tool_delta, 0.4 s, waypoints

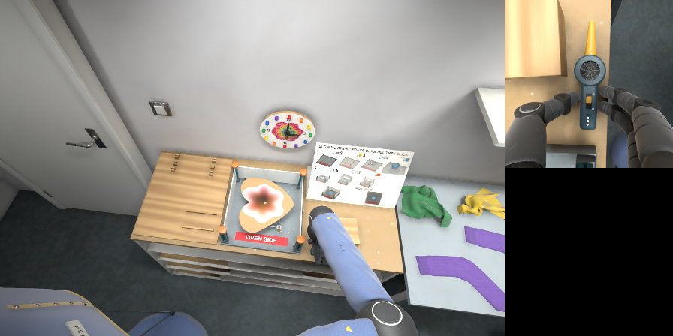R 303 1286 362, 26 96 -2, -16 2 -99, 34, tips 0 -29 176, 15 28 178, -15 28 177. Base. Camera 1312, 0 85 53, 100 0 0

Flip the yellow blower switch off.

R500500500500500500509t500495500i500505500m500505500 B500500500
